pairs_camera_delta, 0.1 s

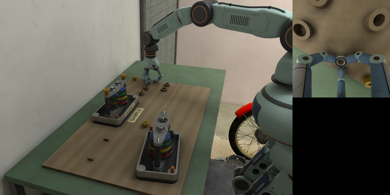R 24 -87 1447, 0 89 45, -98 -9 19, 28, tips 0 -23 132, 19 11 132, -18 10 132. Base. Camera 1353, -1 -89 -45

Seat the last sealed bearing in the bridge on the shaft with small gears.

position x=+1 y=-4 z=-4 grip=-15 thumb thumb_x=+0 thumb_y=+13 thumb_z=-8 index index_x=-19 index_y=-10 index_z=-13 middle middle_x=+17 middle_y=-10 middle_z=-13 | base forward=+0 left=+0 turn_left=+0.0
